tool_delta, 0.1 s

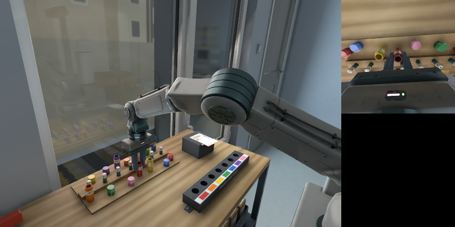R -111 432 624, 0 100 0, -68 0 -73, 22. Base. Camera 485, 1 33 94, 100 -2 0

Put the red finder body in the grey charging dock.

R502500482500500500490 B500500500
